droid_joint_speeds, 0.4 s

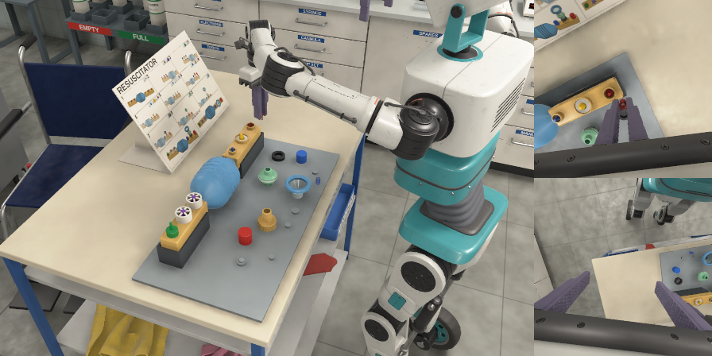R joints 145 37 -112 89 -48 105 -132, 406 -211 403, 0 0 -100, 0 100 0, 128. L joints 103 16 -108 62 -72 83 44, 578 117 142, 0 0 -100, 1 -100 0, 14. Torso joints 400. Base. Camera -293 1119 984, 50 -59 -64, -77 -64 -1

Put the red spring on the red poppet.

[0.00, 0.00, 0.00, 0.00, 0.00, 0.00, 0.00, 0.00, -0.01, 0.02, 0.01, -0.20, 0.00, 0.07, -0.21, 0.92, 0.000, 0.000, 0.000, 0.000]
